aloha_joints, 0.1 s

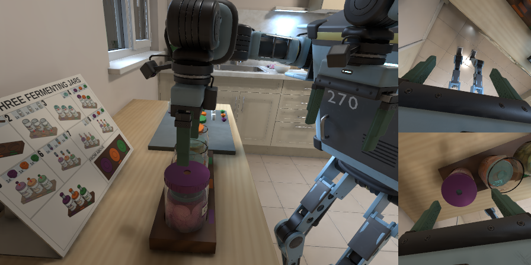R joints 116 1 -85 54 89 -95 84, 594 4 201, 2 0 -100, -50 -87 -1, 103. L joints 132 35 -90 129 -71 89 -86, 336 107 245, 0 0 -100, 0 -100 0, 110. Torso joints 439. Base. Camera 725 355 396, -36 -84 -41, -93 37 5
[2.308, 0.603, -1.568, 2.247, -1.238, 1.545, -1.503, 1.00, 2.032, 0.011, -1.486, 0.948, 1.561, -1.664, 1.461, 0.94, 0.439, 0.000, 0.000, 0.000]

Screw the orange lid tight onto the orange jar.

[2.307, 0.602, -1.569, 2.247, -1.239, 1.545, -1.503, 1.00, 2.052, 0.142, -1.455, 1.128, 1.583, -1.719, 1.366, 0.94, 0.439, 0.000, 0.000, 0.000]
